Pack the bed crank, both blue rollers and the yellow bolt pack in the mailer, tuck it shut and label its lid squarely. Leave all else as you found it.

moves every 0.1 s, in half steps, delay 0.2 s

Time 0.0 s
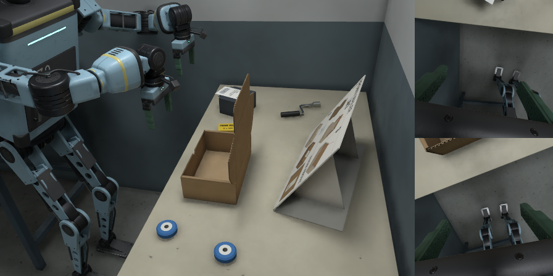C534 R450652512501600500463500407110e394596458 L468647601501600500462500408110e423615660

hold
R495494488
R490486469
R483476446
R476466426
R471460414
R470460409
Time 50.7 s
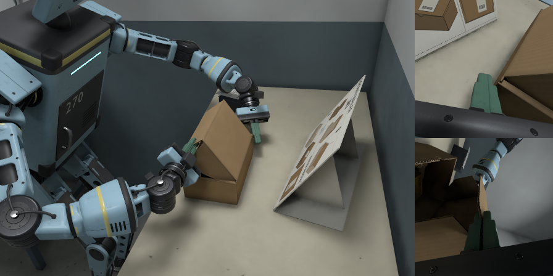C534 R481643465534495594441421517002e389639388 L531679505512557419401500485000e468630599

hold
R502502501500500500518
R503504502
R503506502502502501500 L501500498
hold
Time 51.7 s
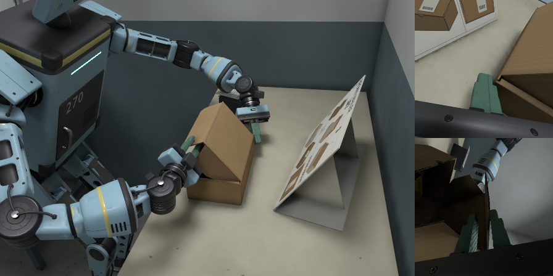C534 R481644465535494594443420517020e389639389 L532678505512557419401500485000e468630598

R489476496510500531500
R489476491511500534500
R490476490510500536500
R486478476510500536500
R480482454511500534500
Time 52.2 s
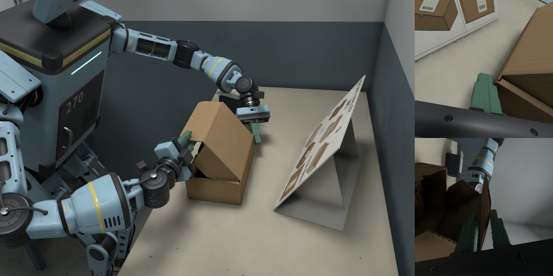C534 R478638465536497593465407510020e387634385 L532679505512557419401500485000e468630598

R482486451501500522500 L498500499
R491490472485500503500 L496500500
R501490494471500490500 L494502499
R506490501467500485500 L494502499
R507488500465498484500 L494502499
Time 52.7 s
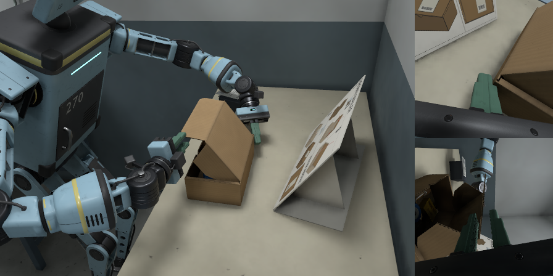C534 R475634456537506593482403513020e382625379 L531678505512557419401500485000e468630599

R506490497465498484500
R506488497465496484500
R506488497467496485500
R505488499467494485500
R504488500467494485500e517458498 L498500499
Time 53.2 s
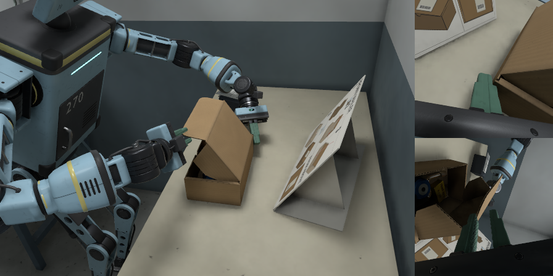C534 R476631456538530588468415542020e384615377 L530679505512557419401500485000e468630599

R507488504467492485500e521460500
R509490508466490487500
R509492512465490489500
R510490515465490489500
R510492519466488487500
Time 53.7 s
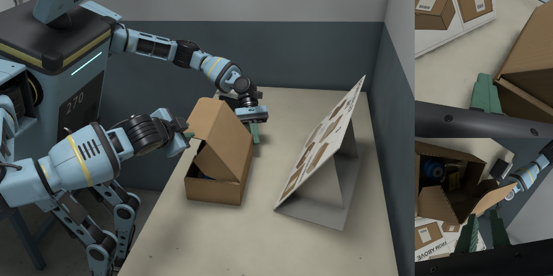C534 R478628457537551578454437563020e389606377 L530679505512557419401500485000e468630600

R510492522467486490500
R511492525466486492500
R513492526466486492500 L500500500
R512494528467486493500
R512494528467484493500
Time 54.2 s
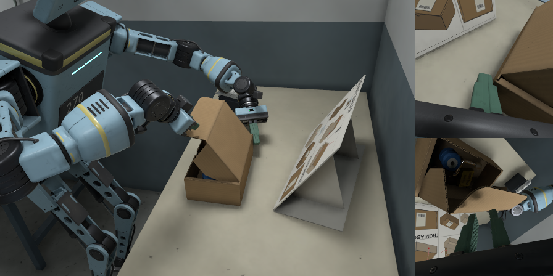C534 R481626463535570562441465572020e399597381 L530679505512557419401500485000e468630600

R513494530466482494500
R514494531468482495500
R514496531468482495500
R514496531468482495500
R514496536469482498500
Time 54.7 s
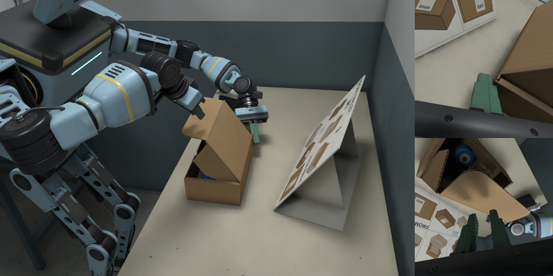C534 R485625471531584544428491569020e412589391 L530679505512557419401500485000e468630600

R516496537468480500500e547460562
R517498535470480499500
R514498531475484499500
R509500521481490501500
hold
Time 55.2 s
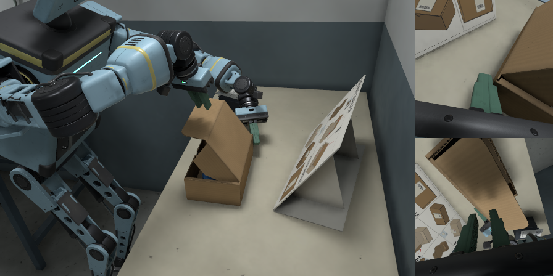C534 R489624480526594523417510555020e425579406 L530679505512557419401500485000e468630600

hold
R500500500
hold
R503500506496494500540
R508500514486486501540
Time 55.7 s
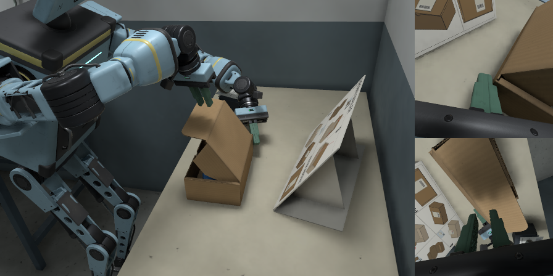C534 R490624482526595518415513551020e428577411 L530679505512557419401500485000e468630600

R514498524477480503540
R517498531473478503535
R517502531473478503500
R515508527473478503500
R510520519479482504500
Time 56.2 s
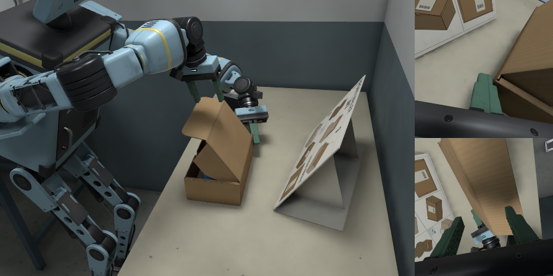C534 R493623487522597505408519535071e433575421 L530679505512557419401500485000e468630600

R500536512
R490548506497498501500
R481550505
R476548505
R476550505
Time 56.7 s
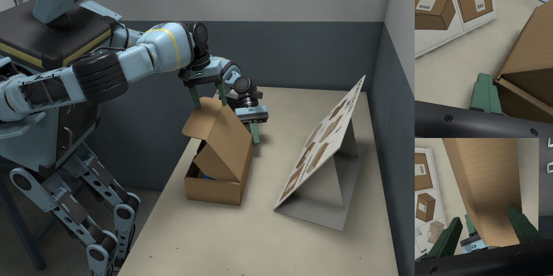C534 R493632491520598495405520523071e437576431 L530679505512557419401500485000e468630600

R481550505
R487552502e502516497
R497554501
R508552498
R516550496
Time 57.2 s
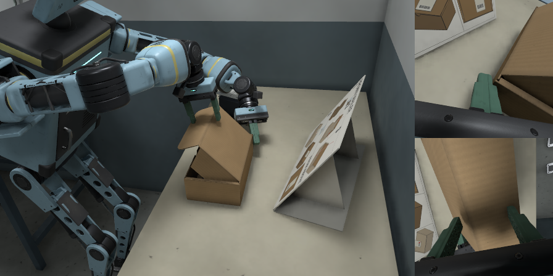C534 R488645493520598495405520523072e438581429 L530679505512557419401500485000e468630600

R522540494
R525536493
R525532493
R519532495
R514532496
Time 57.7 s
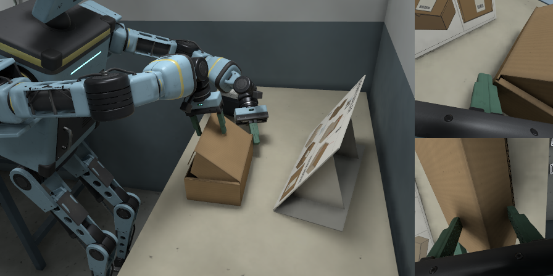C534 R493656492519598495405520523072e440588431 L530679505512557419401500485000e467630599

R504530498
R490528501
R486522501
R490514501
hold
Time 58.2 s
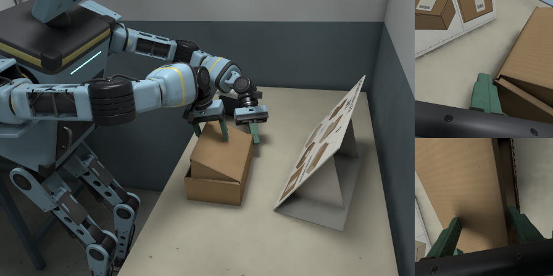C534 R493663492521598495405522523073e440592431 L530679505512557419401500485000e468630599

hold
R498502499501500503537
R498500499
R498498499
R500498500 L501496503
R482506503 L496482523
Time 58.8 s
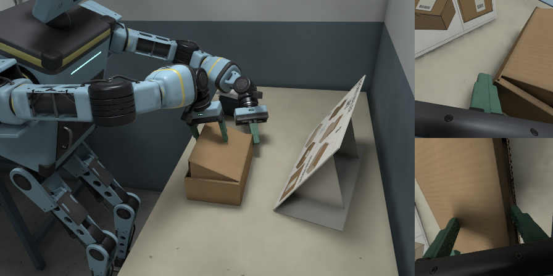C534 R492664492521598495405521523087e440592431 L530679505512557419401500485000e467630599

R465518508 L493466549
R464526507 L491452571
R470532508 L487444583502498501500
R480538502 L484444588501494503500e473458584
R490536501 L481446588499490506500
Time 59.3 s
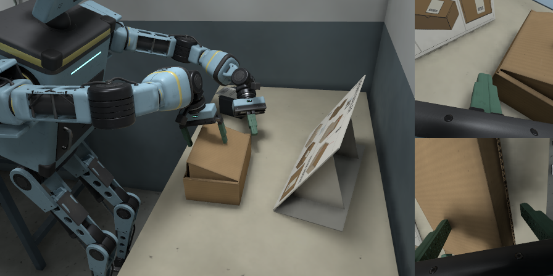C534 R487666493521598495405522523110e440593429 L529672514512557419401500485000e465627609

R496532500 L478458586498480511500
R498526499 L476466578496472514500
R498518499 L474480566495468516500
R498514499 L476490553493468517500
R498490499 L480496544491468516500
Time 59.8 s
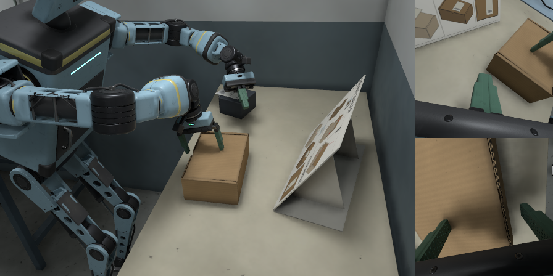C534 R485673493522597495405523523110e440597430 L523659537521557421405493470000e455616631

R498464499 L482500540491468516500
R500440500e498462499 L479498541488468516500
R500438500 L476500542487468515500
R500462500 L475506543485468514500
R500488500 L476508542483470513500
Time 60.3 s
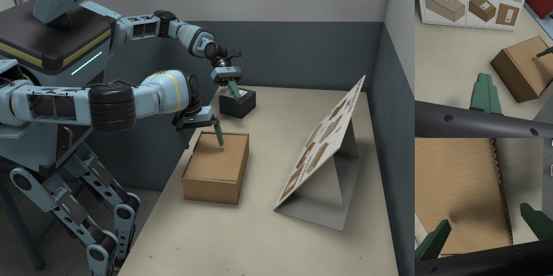C534 R485666493521598495405521523110e440592429 L517657550536554424420476445000e443611643

L475508543483472513500
L474508545481472512500
L471510546480472511500
L470512548477472512500
L472514549477472512500
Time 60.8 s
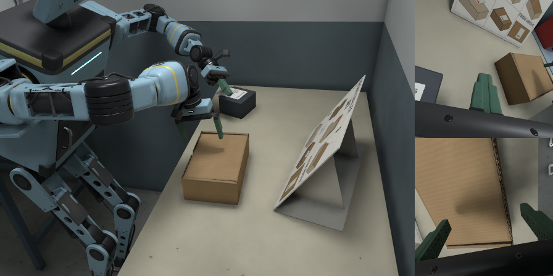C534 R485661493520598495405521523110e439589429 L510659562551548428442457430000e431606652

L472514549475474511500
L470516548473476510500
L469516549472478509500
L469516549472478509500
L470516552471478511500
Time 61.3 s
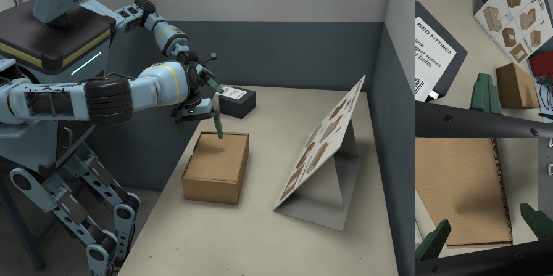C534 R485661493520598495405521523110e439590429 L502662575564538433465436431000e419601657

L470518552469480510500
L473518551470482508500
R500500500 L477516549468482507500
L478516547467484509500e491504504
L479518545467486509500
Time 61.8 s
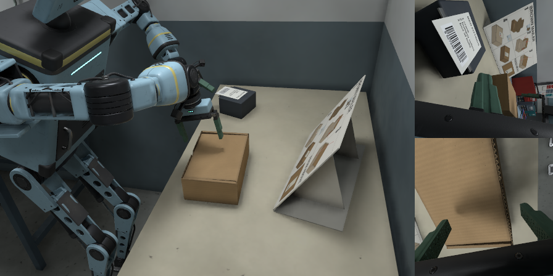C534 R485662493520598495405521523110e439590429 L493667589573525437483417447000e413597658

L486514545466488506500
L491516539465490508500
L501514535464490507500
L515514527464494507500
L525512517466498506500
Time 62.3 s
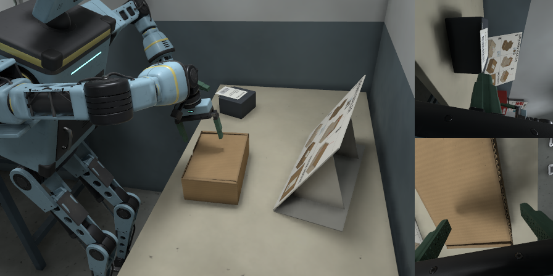C534 R485661493520598495405521523110e439589429 L488671601579511440495403475000e413598658

L534508501477498503500
L534504489487498502500
L521500491
L508500498
hold
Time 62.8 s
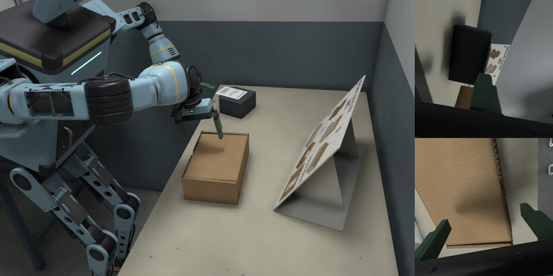C534 R485661493520598495405521523110e439589429 L495673604581500441500400499000e420605656

hold
L498500499499500502530
hold
L500500500500500500500
hold
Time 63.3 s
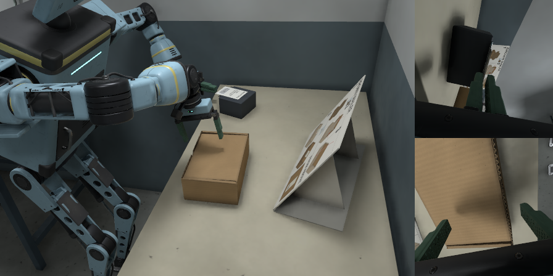C534 R485661493520598495405521523110e439589429 L496673604581500441500400500014e420606656

hold
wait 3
L508498493
L526496483500498500500
L537494475
L535496476
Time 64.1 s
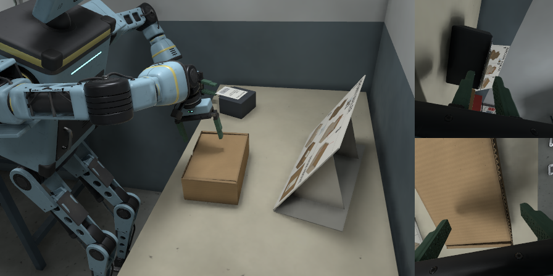C534 R485661493520598495405521523110e439589429 L497673603581500441500400500030e420606656

L523500483
hold
hold
hold
hold
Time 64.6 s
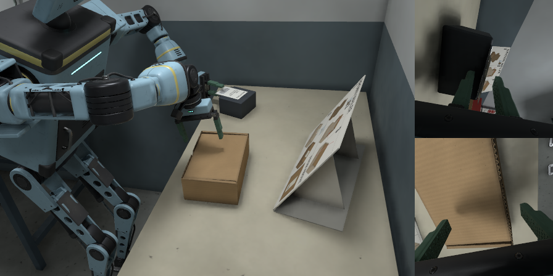C534 R485661493520598495405521523110e439589429 L503672598581500442500400500030e424608654

R500500500500500500460 L500500500500500500470
R500500500500500500460
R500500500500500500460
R500500500500500500460
R500500500500500500460
hold
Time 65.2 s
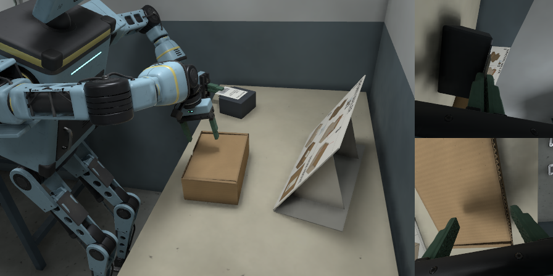C534 R485661493520598495405521523074e439589429 L503672598581500442500400500001e424608654

hold
hold
hold
R504498498499492502500
R508496493496482502500 L500498500
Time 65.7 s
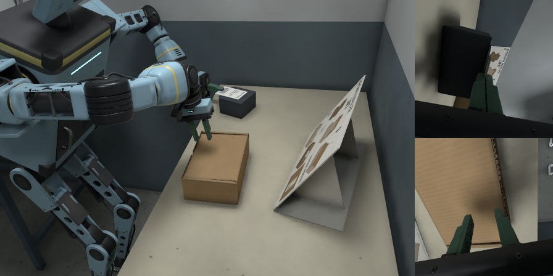C534 R485661493520598495405521523034e439589429 L503672598581500442499400499000e424608654

R513496489495472504500 L499488502
R516494488494466506500 L497474501
R516494488496464507500 L494462503
R516494488496462507500 L492456502
R515494486494462506500 L490468481500498500500
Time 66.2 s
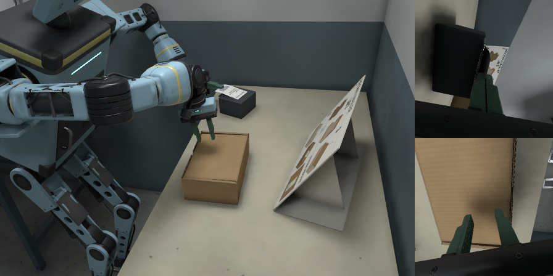C534 R488660491517598496402517501034e439589428 L503669598581500442500400500000e422607655

R515494486494462506500 L491482451499496502500
R517494487496462507500 L489486422497494501500
R519494488496462507500 L486484404498494499500
R516494488497462505500 L485480394498494499500
R516494488497462505500 L485478394497494498500
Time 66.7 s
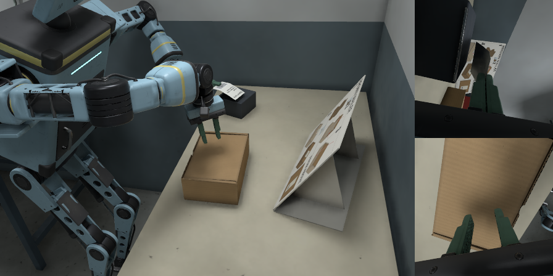C534 R492659487512599497407511465034e439590428 L500662587584500445500400501000e420604656

R517494487499462506500 L483478393497492498500e557540468
R517494487499462506500 L485482394498492499500e562546460
R517494487499464506500 L485482394501492498500e566554450
R516492488499462506500 L482488395500492500500
R517494487498462503500 L482490395500492500500
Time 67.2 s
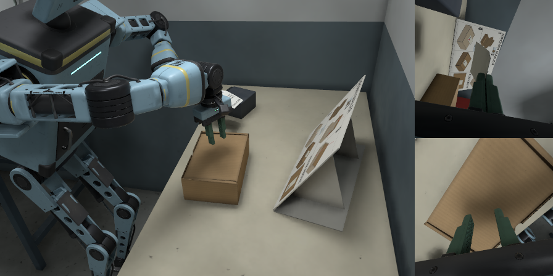C534 R497657484508600498424505435034e440591429 L497656558588498452499400503000e433614649

R517492487498462503500 L482492395500490500500
R515494486500462504500 L483496393500488500500e564570396
R516494488501462505500 L485498394502488501500e559566386
R517494487501462505500 L486502395503488502500e547562379
R514496487500464504500 L486506395503488502500e532560376
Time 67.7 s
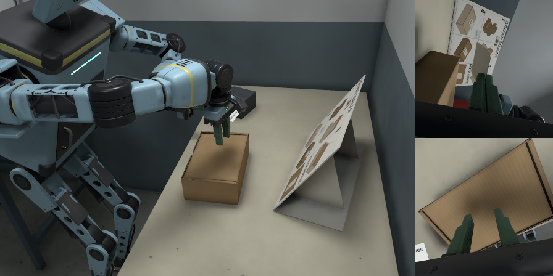C534 R501655480504600499452501412034e440592431 L492655529592498460499400502000e451633627

R513492489501470503500 L487508394501488503500e522552370
R508496493501478503500 L489512395501488505500e510546370
R506500497499488502500 L489512395502488504500
R503500499 L490508402501488503500e475548384
L491508419501490503500e470540404
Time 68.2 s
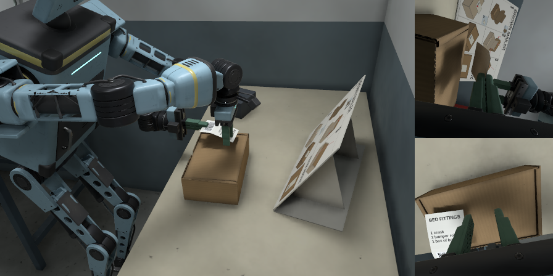C534 R505654478500600500478500403034e441593433 L489657501596502471502400500000e459648593

L493506440501492503500e471530430
L497504468e482518464
L499502490
hold
hold
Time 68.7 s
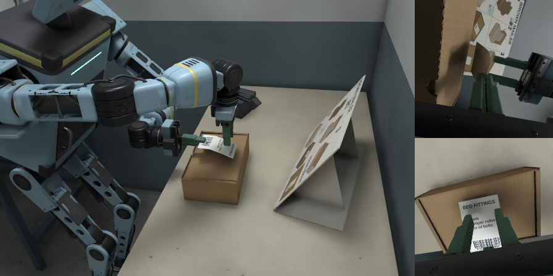C534 R505654478500600500478500402034e441593434 L487659484598504479504400500000e453657570

R499524509 L500514500502500508500
R497548517 L500526500504500514500
R498558520 L500532500504502516500
R499552513 L500530500503502518500e485512505
R499544509 L497518501
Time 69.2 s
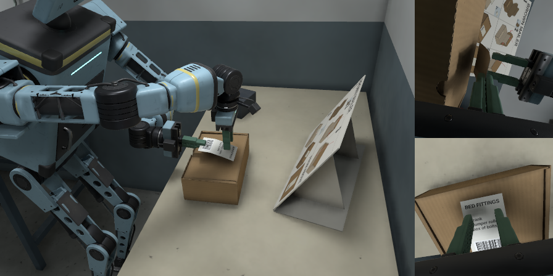C534 R504660480500600500478500402034e442596435 L487662484597510479510401498000e452658571

R501536503 L497508501
R500530500
R498524499
R500518500 L500498500
R500518500
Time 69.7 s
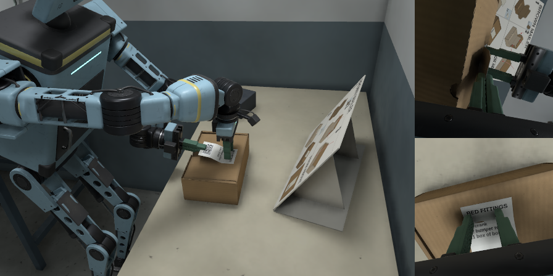C534 R505669482500600500478500402034e442602438 L487666484596517478517401496000e450659572

hold
hold
L500498500497500501516
hold
hold
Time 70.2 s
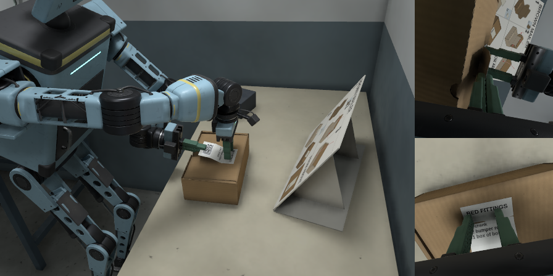C534 R504669482501600499478500402034e442602438 L487666484596517478517401495000e450659572

hold
L491498504
L469492510e476522505
L452486528e462534517
L449482549e453538538
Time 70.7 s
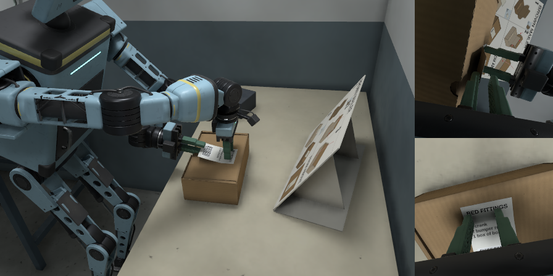C534 R505669482501600500478500402034e442602438 L485665485596517478517401497016e450660572

L463484548501498498500e465526537
L482492527
R498510499
R497494501
R482486503
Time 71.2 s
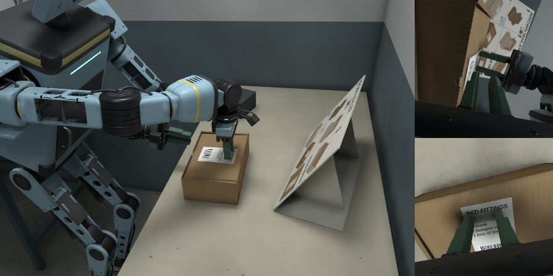C534 R505669482501600500478500402034e442602438 L475662494596517478517401496016e441667579

R458486508
R453500510
R468518507
R486520504
R496512500
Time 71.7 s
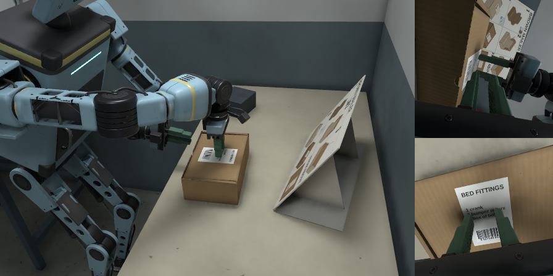C534 R497668483501600500478500402034e441600432 L475662493596517479517401496016e441667578

R497502501
R495490501
R479486504e497482489
R457490510
R452504511
